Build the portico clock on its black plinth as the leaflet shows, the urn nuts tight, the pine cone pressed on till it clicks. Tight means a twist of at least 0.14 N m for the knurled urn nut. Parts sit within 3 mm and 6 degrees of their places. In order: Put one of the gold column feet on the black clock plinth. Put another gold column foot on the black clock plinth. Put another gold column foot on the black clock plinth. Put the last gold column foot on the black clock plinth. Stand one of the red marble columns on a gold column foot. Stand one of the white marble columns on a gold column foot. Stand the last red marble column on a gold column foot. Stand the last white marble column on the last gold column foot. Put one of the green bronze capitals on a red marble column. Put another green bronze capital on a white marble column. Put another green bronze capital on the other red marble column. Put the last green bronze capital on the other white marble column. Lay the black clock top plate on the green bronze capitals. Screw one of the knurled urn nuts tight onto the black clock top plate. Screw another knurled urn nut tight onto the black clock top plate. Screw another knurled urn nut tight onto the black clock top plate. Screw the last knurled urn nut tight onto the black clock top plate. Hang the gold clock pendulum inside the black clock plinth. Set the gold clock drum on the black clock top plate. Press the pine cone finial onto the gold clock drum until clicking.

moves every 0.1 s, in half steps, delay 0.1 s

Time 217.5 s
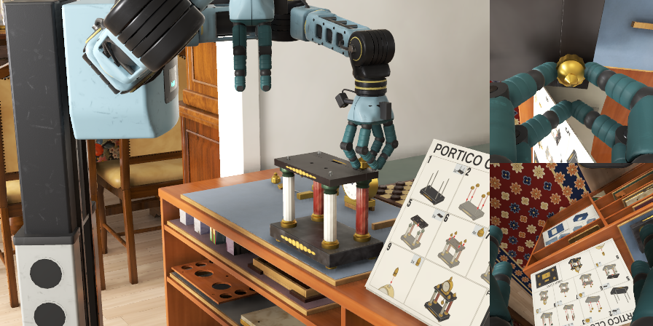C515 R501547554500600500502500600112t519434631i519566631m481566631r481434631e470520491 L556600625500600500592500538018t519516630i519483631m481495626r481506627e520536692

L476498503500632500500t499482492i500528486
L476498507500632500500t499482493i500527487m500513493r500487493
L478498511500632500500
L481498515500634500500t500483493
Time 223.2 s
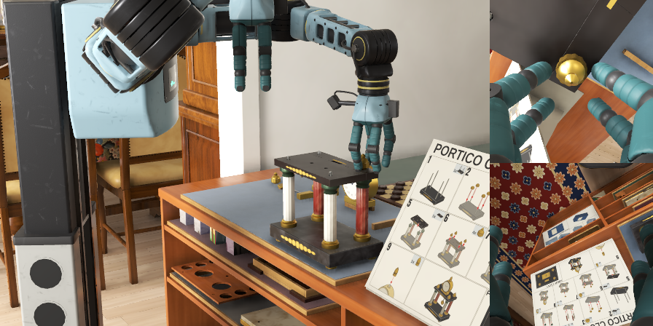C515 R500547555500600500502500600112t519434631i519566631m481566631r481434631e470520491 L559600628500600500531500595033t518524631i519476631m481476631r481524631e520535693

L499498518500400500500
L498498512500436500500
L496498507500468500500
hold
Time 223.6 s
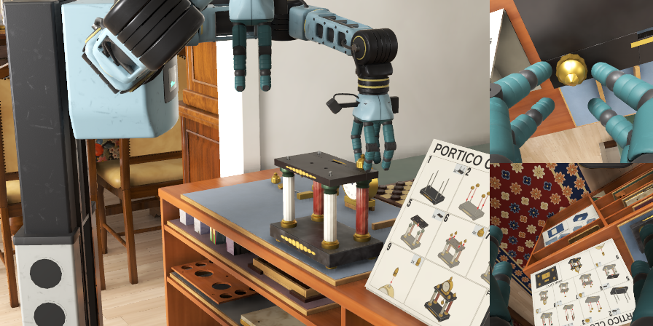C515 R500546555500600500502500600112t519434631i519566631m481566631r481434631e470520491 L559600630500600500477500597033t518524631i519476631m481476631r481524631e519535695

hold
L499500502
Lt500495500i500506500m500505500r500495500
hold
Lt500495500m500505500r500495500
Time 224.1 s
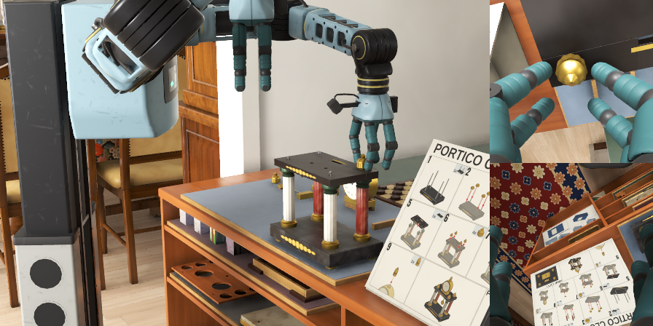C515 R500547555500600500502500600112t519434631i519566631m481566631r481434631e470520491 L559600630500600500475500597028t518522631i519478631m481478631r481522631e519535695

Lt500495500i500506500m500505500r500495500
Lt500495500i500501500m500505500r500495500
Lt500488495i500519492m500518493r500482493
Lt500477488i500535479m500532481r500468481
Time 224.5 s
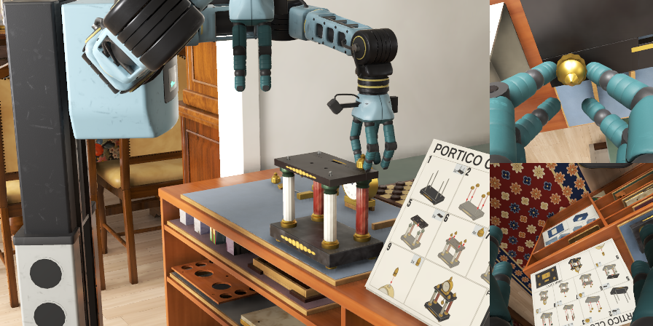C515 R500546555500600500502500600112t519434631i519566631m481566631r481434631e470520491 L559600630500600500475500597021t518518632i519481632m481484631r481516631e519535695

Lt500475486i500539475m500533478r500467478
L498498499500506500500t500479490i500534481m500519488r500481488
L498496495500532500500t500481491i500531483m500517490r500483490
L499496490500564500500m500516490r500484490
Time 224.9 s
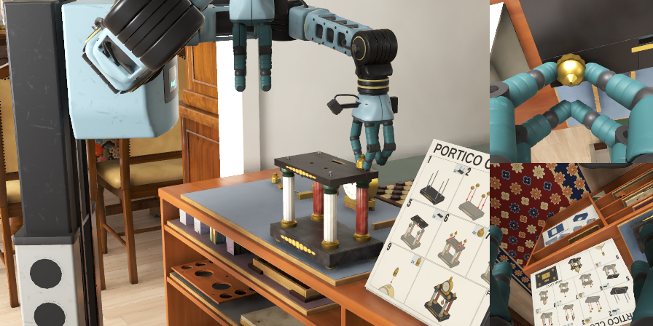C515 R501546555500600500502500600112t519434631i519566631m481566631r481434631e470520491 L559601630500600500477500597017t518516630i519483631m481495626r481505626e519535695

L497498485500596500500t500482492i500530484
L493498483500618500500r500484491
L489498483500628500500
L486498483500632500500
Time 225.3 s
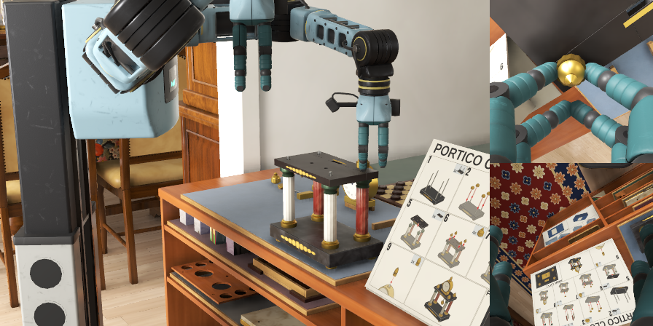C515 R501547555500600500502500600112t519434631i519566631m481566631r481434631e470520491 L559601628500600500536500593018t518517630i519483631m481495626r481505626e520536693

L483498486500634500500
L479496489500634500500
L478498495500632500500
L476498498500632500500e499494502
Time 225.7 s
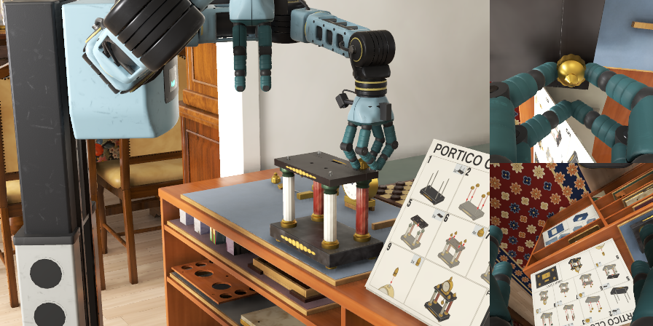C515 R501547554500600500502500600112t519434631i519566631m481566631r481434631e470520491 L556601625500600500593500538018t518517630i519483631m481495626r481505627e520537692

L476498503500632500500
L477498506500634500500
L478498511500634500500
L481498515500632500500
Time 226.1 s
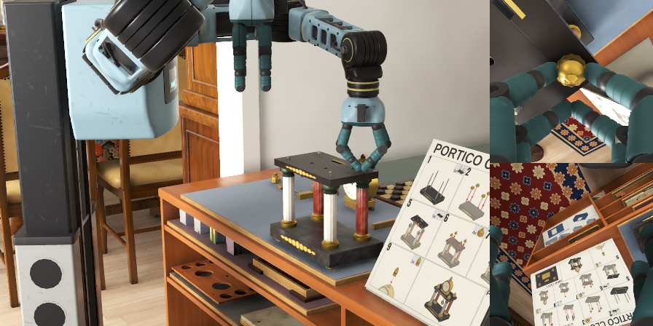C515 R500547554500600500502500600112t519434631i519566631m481566631r481434631e470520491 L552601625500600500591500458018t518517630i519483631m481495626r481505627e519536694

L483498518500632500500
L487498520500632500500
L492498523500632500500
L497498523500634500500
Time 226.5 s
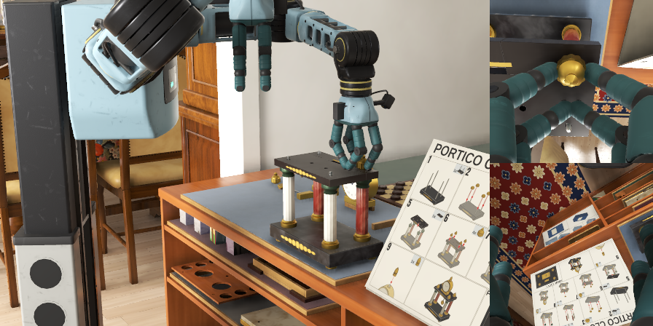C515 R500547554500600500502500600112t519434631i519566631m481566631r481434631e470520491 L550601628500600500532500405018t518517630i519483631m481495626r481505627e518537697

L501498523500634500500
L504498522500632500500e494496515
L509498521500632500500e496494507
L513498518500632500500
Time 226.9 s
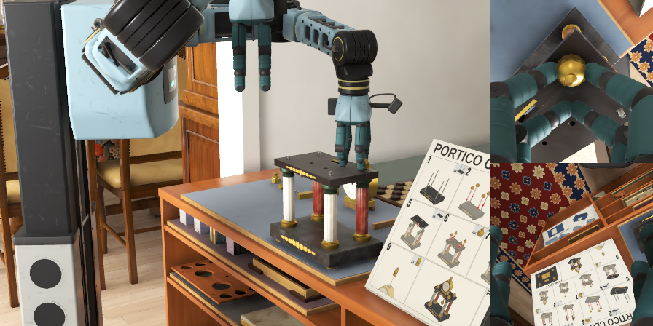C515 R500546555500600500502500600112t519434631i519566631m481566631r481434631e470520491 L550601631500600500452500412018t518517630i519483631m481495626r481505627e517536700

L515498515500634500500
L517498511500634500500
L519498506500634500500
L520498502500632500500
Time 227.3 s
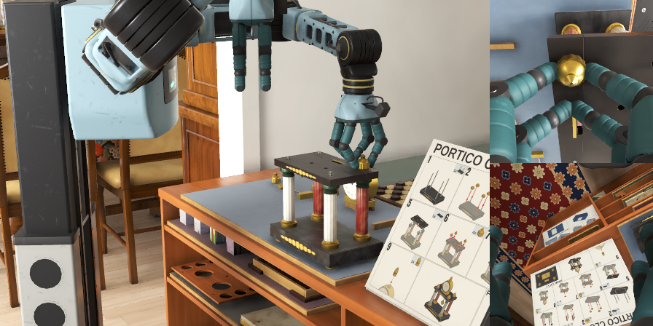C515 R501546555500600500502500600112t519434631i519566631m481566631r481434631e470520491 L553601634500600500403500475018t518517630i519483631m481495626r481505627e517537700

L520498497500632500500
L519498494500630500500
L515498492500620500500
L512498491498602499500
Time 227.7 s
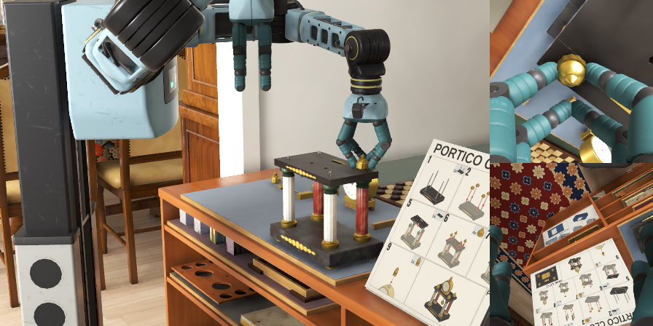C515 R500546555500600500502500600112t519434631i519566631m481566631r481434631e470520491 L557601633500600501415499553018t518517630i519483631m481495626r481505627e518537698

L506498494498566499500
hold
hold
hold
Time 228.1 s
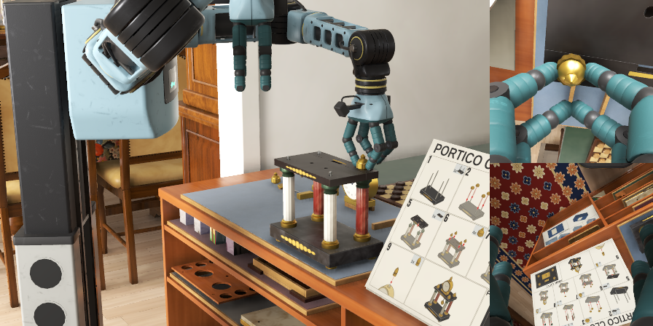C515 R501546555500600500502500600112t519434631i519566631m481566631r481434631e470520491 L558601632500600500440500580018t518517630i519483631m481495626r481505627e518538697

L497496501
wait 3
L498494499
hold
hold
L497494501500496500500t500486494i500524489m500512493r500488493
L495494502500488500500t500495498i500508497m500504498r500496498
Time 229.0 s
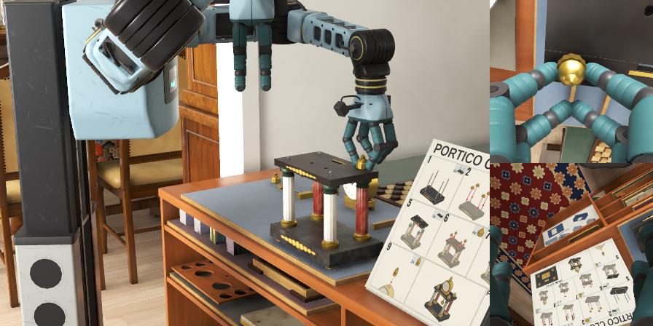C515 R501546555500600500502500600112t519434631i519566631m481566631r481434631e470520491 L558601632500600500440500580018t518517630i519483631m481495626r481505627e518538697

L493496505500462500500t500501500i500499500m500499500r500501500e499494502
L489496508500432500500t500503500i500497500m500497500r500503500e497488505
L484496509500402500500t500504500i500495500m500495500r500505500e497494510
L481498510500384500500t500506500i500494500m500488502r500512502e496500512
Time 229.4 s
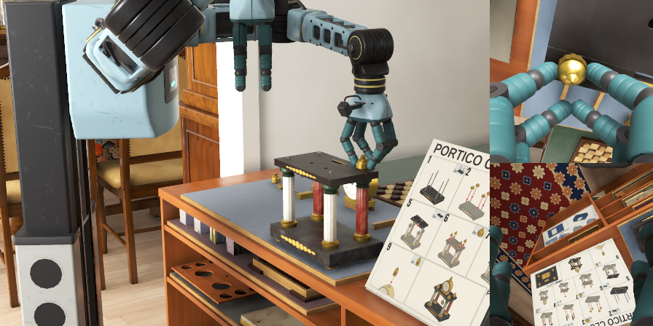C515 R500547555500600500502500600112t519434631i519566631m481566631r481434631e470520491 L557600633500600500421500561023t518520630i519481631m481492627r481508627e518536698

L480500507500374500500m500487503r500513503e493498512
L478500504499370502500t500502500i500498500m500488503r500512503
L478500499500368500500i500499500m500492502r500508502
L477498497500368500500t500499501m500495502
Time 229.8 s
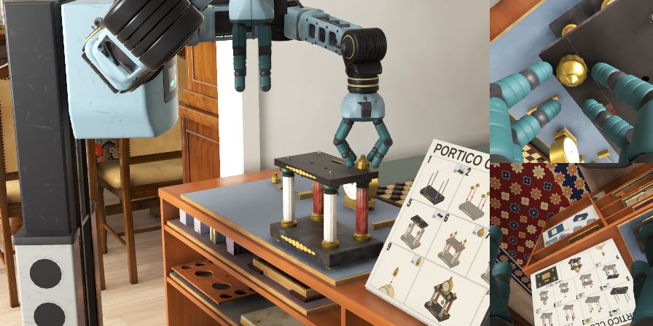C515 R501547555500600500502500600112t519434631i519566631m481566631r481434631e470520491 L554600634500600500401500488032t518525630i519476631m481480629r481520630e517536700

L480498491500368500500r500502501
L482498488498368499500r500501501
L483500484498368499500r500501501
L487500482500368500500
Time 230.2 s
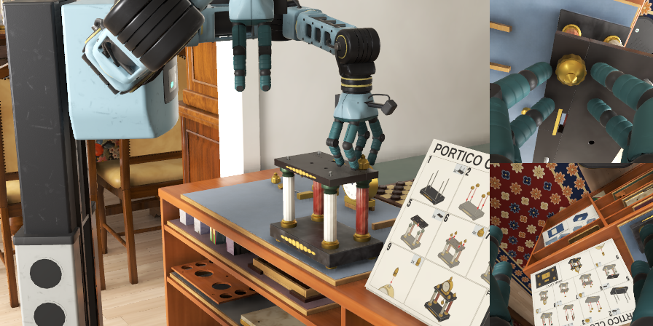C515 R500546555500600500502500600112t519434631i519566631m481566631r481434631e470520491 L551600632500600500440500420032t518524631i519476631m481476631r481524631e517536700

L493500480500368500500e506498485
L497498480500368500500e507496483
L502498480500368500500e507496483
Re502500501 L505500482500368500500e505498478
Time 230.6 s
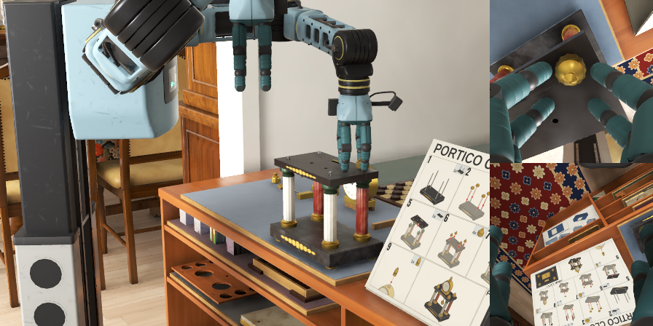C515 R501546555500600500502500600112t519434631i519566631m481566631r481434631e470520491 L550600628500600500517500402032t518524631i519476631m481476631r481524631e518536697

L509500484500368500500e507498479
L512500486500368500500
L516498491500368500500
L517498493500368500500
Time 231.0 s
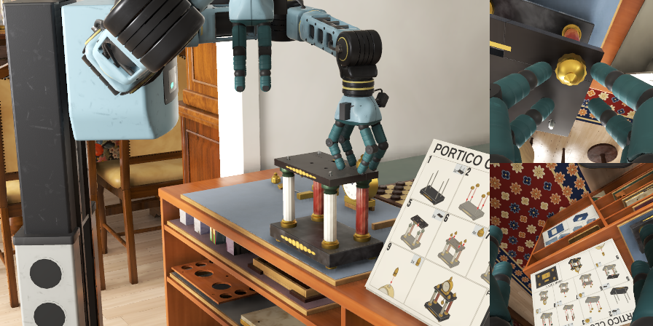C515 R500547555500600500502500600112t519434631i519566631m481566631r481434631e470520491 L552600625499600500584500445032t518524631i519476631m481476631r481524631e519536694

L517498498501368498500
L517498502501368498500
L518498505499368497500
L518498510498368499500
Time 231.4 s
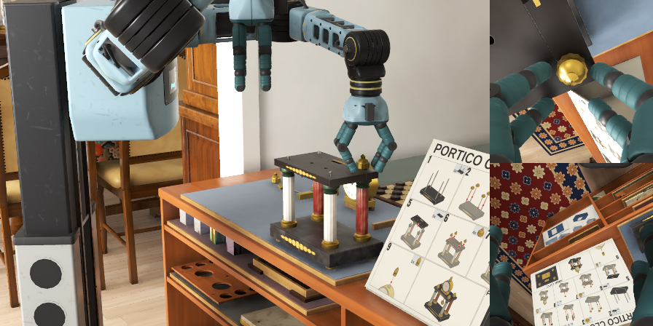C515 R500546555500600500502500600112t519434631i519566631m481566631r481434631e470520491 L555600625500600500597500523032t518524631i519476631m481476631r481524631e520536692

L516500513498368499500
L513500518500368500500
L509500521500368500500e498496508
Re497492501 L505498521500370500500e497492510
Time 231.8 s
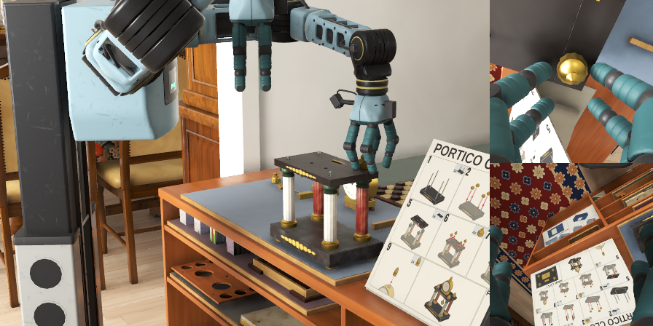C515 R501547555500600500502500600112t519434631i519566631m481566631r481434631e470520491 L558600627500600500550500587032t518524631i519476631m481476631r481524631e520536693

Re503502499 L500498521500382500500e496492512
L497500519500400500500
L498498512500436500500
L499498506500468500500
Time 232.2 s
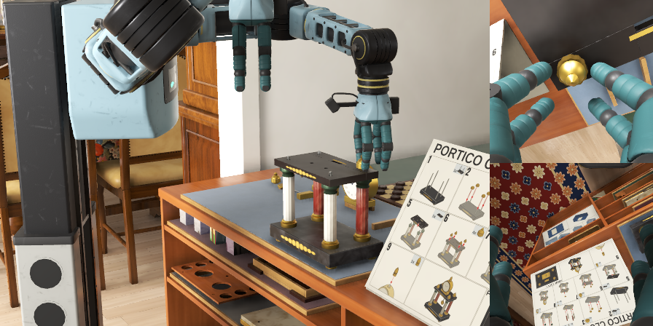C515 R500546555500600500502500600112t519434631i519566631m481566631r481434631e470520491 L559600630500600500483500599032t518524631i519476631m481476631r481524631e519535695

hold
hold
hold
hold
hold
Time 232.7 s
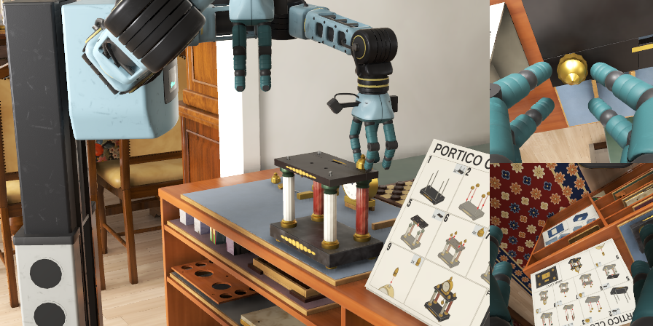C515 R500547555500600500502500600112t519434631i519566631m481566631r481434631e470520491 L559600630500600500475500597032t518524631i519476631m481476631r481524631e519535695

L498502504
hold
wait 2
L497500501t500494500i500505500m500505500r500495500
hold
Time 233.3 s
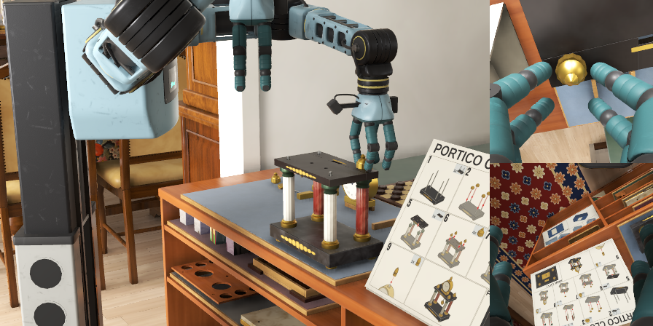C515 R500547555500600500502500600112t519434631i519566631m481566631r481434631e470520491 L559600630500600500475500597030t518523631i519476631m481477631r481524631e519535695

Lt500494500m500505500r500495500
Lt500495500i500505500m500505500r500495500
Lt500499500i500505500m500505500r500495500
Lt500494498i500508498m500507498r500492498
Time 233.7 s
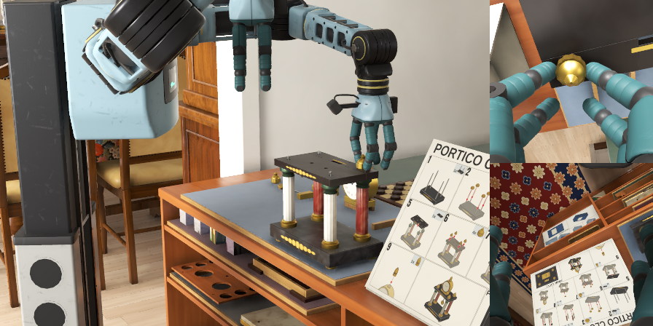C515 R500546555500600500502500600112t519434631i519566631m481566631r481434631e470520491 L559601630500600500475500597021t518518632i519481631m481483631r481517631e519535695

Lt500483492i500524489m500522489r500477489
Lt500474486i500535479m500532480r500467480
L498498499500506500500t500477489i500531483m500524486r500477486
L500498496500532500500t500481491i500528485m500515491r500485491
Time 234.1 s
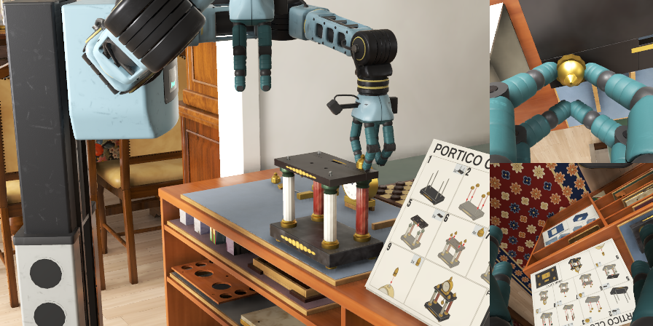C515 R501546555500600500502500600112t519434631i519566631m481566631r481434631e470520491 L559601630500600500476500597017t518516630i519483631m481495626r481505626e519535695

L499498490500564500500t500482492i500527487m500514493r500487493
L497498485500596500500i500526487m500513493
L494498481500616500500r500488493
L490498481500628500500t500483493i500525488m500512494
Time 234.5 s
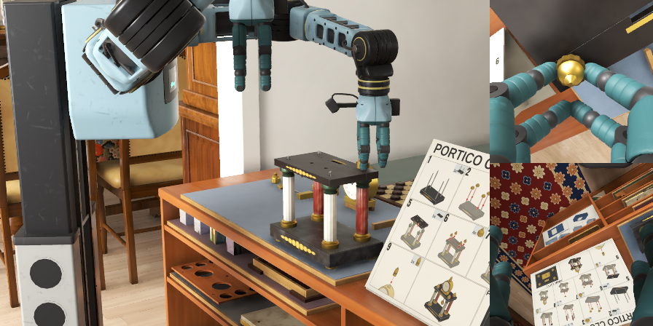C515 R501546555500600500502500600112t519434631i519566631m481566631r481434631e470520491 L559601628500600500526500597018t518516630i519483631m481494626r481505627e520536693

L486498483500632500500r500489494
L483498486500632500500
L479498489500632500500t500484493i500524488
L477498492500634500500m500511494
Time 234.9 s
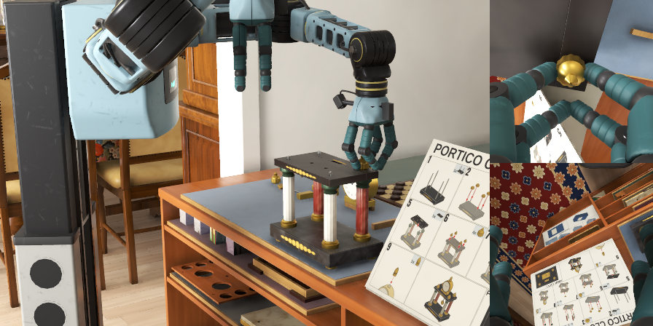C515 R501547554500600500502500600112t519434631i519566631m481566631r481434631e470520491 L557601625500600500588500547018t518516631i519483631m481494627r481505627e520536692

L477498497500634500500
L477498501500632500500e497496510
Re499494502 L477498506500632500500e497494510
L478498511500632500500
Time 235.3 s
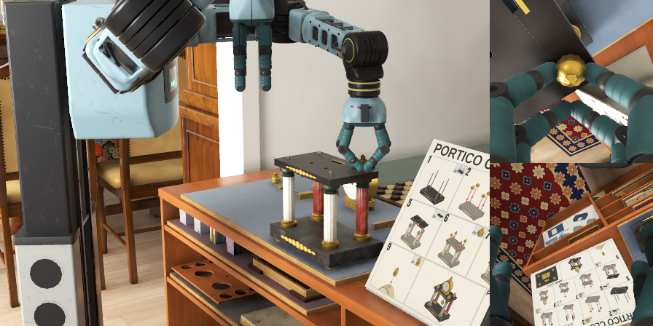C515 R501546555500600500503500600112t519434631i519566631m481566631r481434631e470520491 L553601625500600500595500468018t518516630i519482631m481494627r481505627e520536693

L481498515500632500500
L483498518500632500500
L487498520500634500500
L490498522500634500500
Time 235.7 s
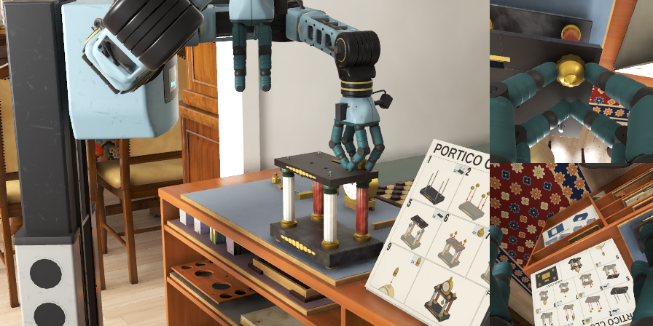C515 R500547554500600500502500600112t519434631i519566631m481566631r481434631e469520491 L550601627500600500541500409018t518516630i519482631m481494627r481505627e518536697

L495498522500634500500
L501498523500632500500
L504498522500632500500i500525488m500512494
L509498521500632500500
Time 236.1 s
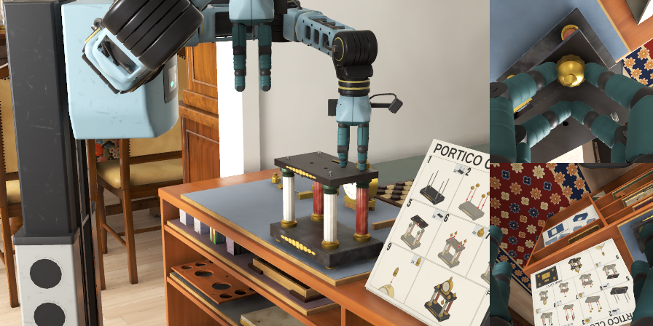C515 R500546555500600500502500600112t519434631i519566631m481566631r481434631e469520491 L550601631499600500461500408018t518516630i519482631m481494627r481505627e517537700

L513498518500632500500e496496507
L515498515500634500500e499496502
L517498511500634500500e500498500
L519498508500634500500e503500495
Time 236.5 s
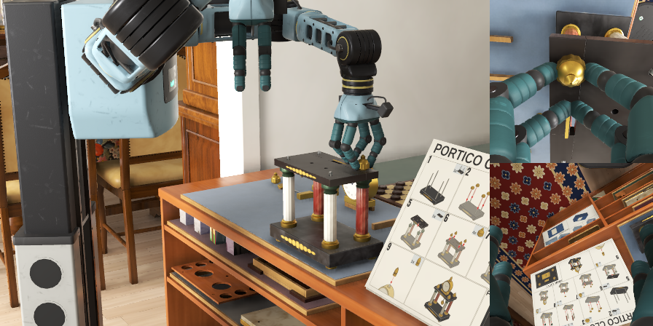C515 R500547555500600500502500600112t519434631i519566631m481566631r481434631e470520491 L553601634499600500406499465018t518516630i519482631m481494627r481505627e517537700

Re504504500 L521498502498632499500e505498491
L520498497498632499500
L519498494499630497500
L515498492501620498500
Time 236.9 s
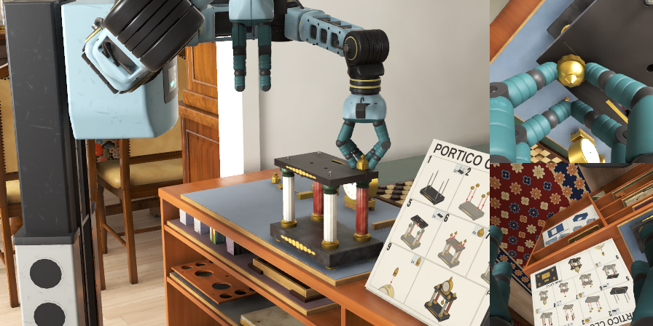C515 R500546555500600500502500600112t519434631i519566631m481566631r481434631e470520491 L556601633500600500410500544018t518516630i519483630m481494627r481505627e518537699

L512498491500602500500
L507498492500566500500
hold
hold
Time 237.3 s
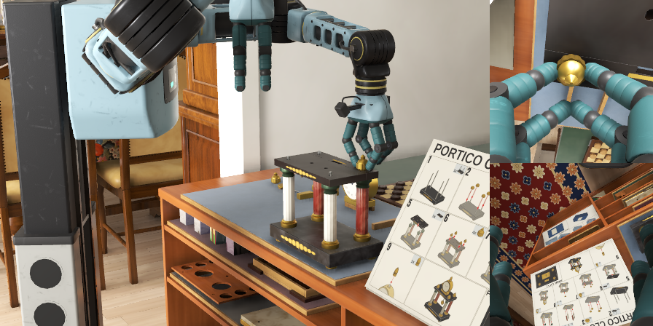C515 R500546555500600500502500600112t519434631i519566631m481566631r481434631e470520491 L558601632500600500440500580018t518516630i519483630m481494627r481505627e518537697

hold
hold
L497498501500496500500t500491497i500514495m500507497r500494497
L496498503500488500500t500499500i500499500m500501500r500501500
L494498506500462500500t500502500i500498500m500498500r500502500
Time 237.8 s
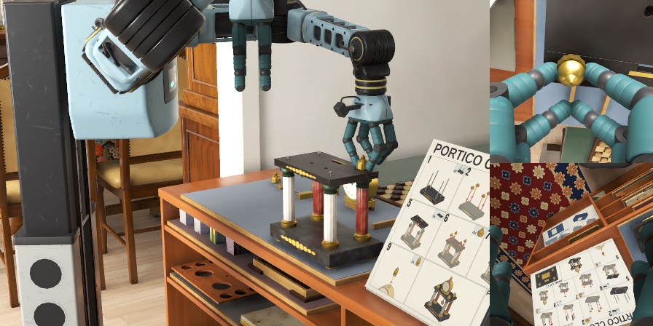C515 R500546555500600500502500600112t519434631i519566631m481566631r481434631e470520491 L558601632500600500440500580019t518517631i519482631m481494627r481506627e518537697

L491498509500432500500t500504500i500496500m500496500r500504500
L485498510500402500500t500506500i500494500m500490502r500510502
L481498510500384500500t500507500i500494500m500488503r500512503
L478498506500374500500t500504500i500497500m500488503r500512503
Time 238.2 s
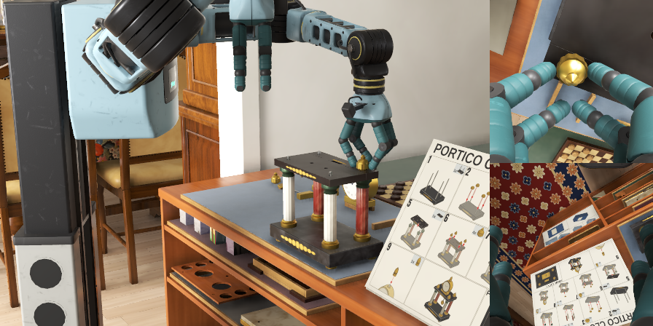C515 R501547555500600500502500600112t519434631i519566631m481566631r481434631e470520491 L557601633500600500412500547029t518522631i519477631m481488628r481512628e518537699

L478500504500372500500t500501500m500491502r500509502e496492507
L476500498500370500500t500499500i500501500m500494501e499496506
Re500498500 L477500497500370500500m500496501r500504501e498496504
L480498491500370500500
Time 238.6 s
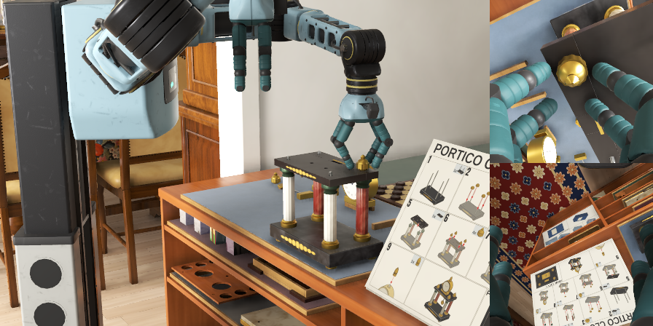C515 R501546555500600500502500600112t519434631i519566631m481566631r481434631e470520491 L553601633500600500405500470033t518525631i519475631m481478630r481522630e517536700

L482500488500370500500
L485498485500370500500
L488500484500370500500
L492498482500370500500
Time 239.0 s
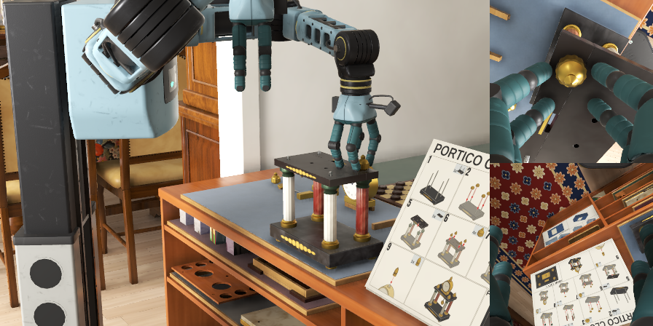C515 R500547555500600500502500600112t519434631i519566631m481566631r481434631e470520491 L550601631499600500455500411032t518524631i519476631m481476631r481524631e517536699

L494498481500368500500
L502498480501368498500
L505500482501370498500e508492477
L509500484498370499500e508496481
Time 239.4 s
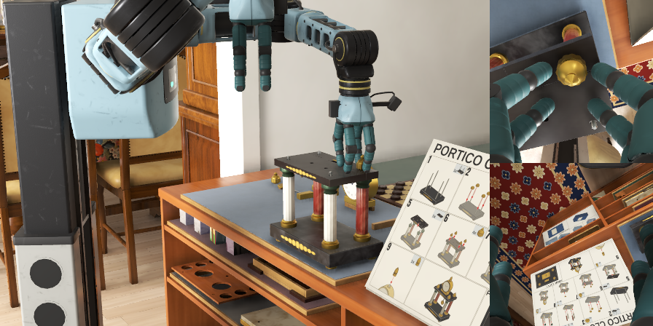C515 R500547555500600500502500600112t519434631i519566631m481566631r481434631e470520491 L550601628500600500534500406032t518524631i519476631m481476631r481524631e519536696

L510498485498370499500e506496481
L513498489500370500500
L515500492500370500500
L518498496500370500500
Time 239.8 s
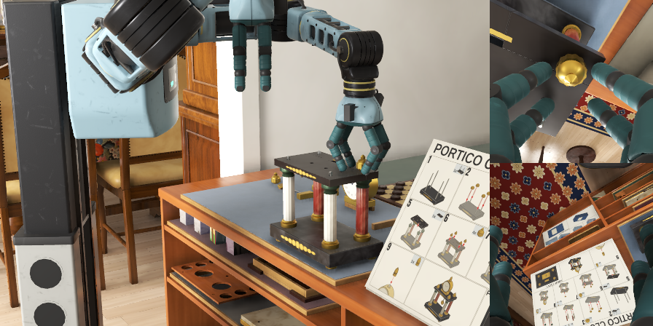C515 R500547555500600500502500600112t519434631i519566631m481566631r481434631e470520491 L552601625500600500591500459032t518524631i519476631m481476631r481524631e520536693

L520500502500370500500
L518500505500370500500
L516498509501370498500
L514498512501370498500
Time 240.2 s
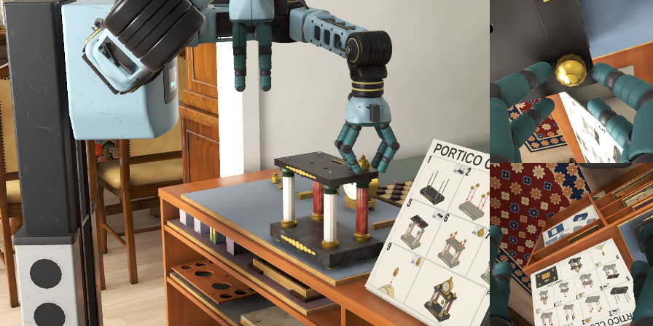C515 R501547555500600500502500600112t519434631i519566631m481566631r481434631e470520491 L556601625500600500593500537032t518524631i519476631m481476631r481524631e520536692

L514498517500370500500
L510500519498370499500
L506500522500372500500e497496510
L503498520500384500500e497494510
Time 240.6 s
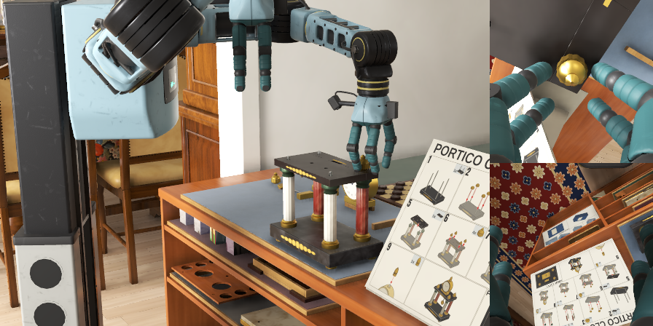C515 R501547555500600500502500600112t519434631i519566631m481566631r481434631e470520491 L559601627500600500538500593032t518524631i519476631m481476631r481524631e520536693

Re499496502 L499498518500402500500e497492510
L498500512500436500500
hold
L498498504500490500500
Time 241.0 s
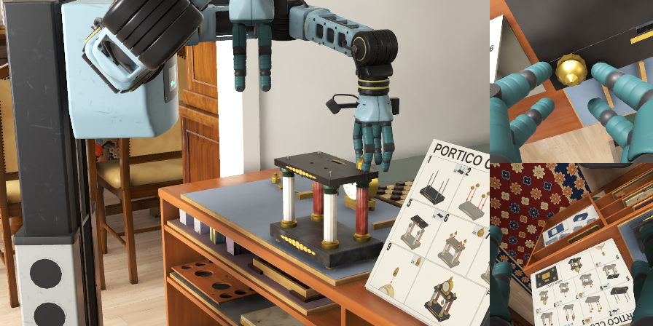C515 R500547555500600500502500600112t519434631i519566631m481566631r481434631e469520491 L559601630500600500485500599032t518524631i519476631m481476631r481524631e519535695

hold
hold
Lt500495500i500504500m500505500r500495500
hold
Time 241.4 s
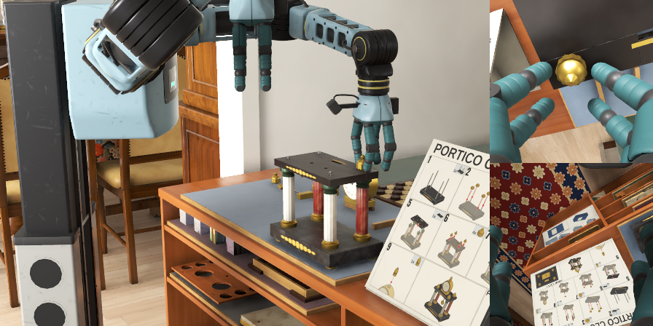C515 R500547555500600500502500600112t519434631i519566631m481566631r481434631e469520491 L559601630500600500482500598031t518523631i519477631m481477631r481523631e519535695

Lt500495500i500504500
Lt500495500i500504500m500505500r500495500
Lt500495500i500504500m500505500r500495500
Lt500501500i500499500
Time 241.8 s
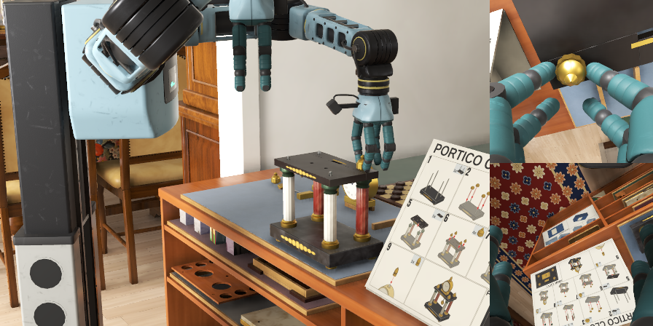C515 R500546555500600500502500600112t519434631i519566631m481566631r481434631e469520491 L559601630500600500483500598023t518519631i519480631m481483631r481517631e519535695

Lt500501500i500499500m500505500r500495500
Lm500505500r500495500
hold
Lm500505500r500495500
